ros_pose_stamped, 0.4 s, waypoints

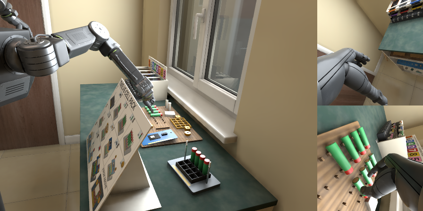R 523 -440 48, 26 -39 -88, 83 56 -1, 14, tips 12 20 105, 13 58 105, 5 36 62, -8 34 55, -18 33 50. L 446 229 348, 0 0 -100, -100 0 0, 81, tips 13 10 103, 18 -89 104, 3 -90 105, -11 -90 102, -24 -88 86. Base. Camera -478 -746 500, 90 24 -38, 28 -96 6
right_pose: {position: {x: 0.5234, y: -0.4403, z: 0.0480}, orientation: {x: 0.454, y: 0.858, z: -0.116, w: 0.213}}
right_gripper: {position: 0.0143}
right_thumb: {thumb_x: 0.0124, thumb_y: 0.0202, thumb_z: 0.1048}
right_index: {index_x: 0.0125, index_y: 0.0578, index_z: 0.1050}
right_middle: {middle_x: 0.0053, middle_y: 0.0362, middle_z: 0.0617}
right_ring: {ring_x: -0.0080, ring_y: 0.0342, ring_z: 0.0548}
right_little: {little_x: -0.0175, little_y: 0.0326, little_z: 0.0498}
left_pose: {position: {x: 0.4465, y: 0.2287, z: 0.3476}, orientation: {x: 0.707, y: -0.707, z: -0.001, w: 0.001}}
left_gripper: {position: 0.0806}
left_thumb: {thumb_x: 0.0126, thumb_y: 0.0103, thumb_z: 0.1033}
left_index: {index_x: 0.0178, index_y: -0.0891, index_z: 0.1042}
left_middle: {middle_x: 0.0034, middle_y: -0.0896, middle_z: 0.1052}
left_ring: {ring_x: -0.0106, ring_y: -0.0901, ring_z: 0.1021}
left_little: {little_x: -0.0237, little_y: -0.0879, little_z: 0.0857}
base: {forward: 0.0000, left: 0.0000, turn_left: 0.000}

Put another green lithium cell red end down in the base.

right_pose: {position: {x: 0.5226, y: -0.4411, z: 0.0311}, orientation: {x: 0.454, y: 0.857, z: -0.113, w: 0.214}}
right_gripper: {position: 0.0137}
right_thumb: {thumb_x: 0.0124, thumb_y: 0.0207, thumb_z: 0.1048}
right_index: {index_x: 0.0123, index_y: 0.0574, index_z: 0.1049}
right_middle: {middle_x: 0.0052, middle_y: 0.0364, middle_z: 0.0617}
right_ring: {ring_x: -0.0081, ring_y: 0.0342, ring_z: 0.0554}
right_little: {little_x: -0.0181, little_y: 0.0327, little_z: 0.0493}
left_pose: {position: {x: 0.4465, y: 0.2287, z: 0.3476}, orientation: {x: 0.707, y: -0.707, z: -0.002, w: 0.000}}
base: {forward: 0.0001, left: 0.0000, turn_left: 0.000}
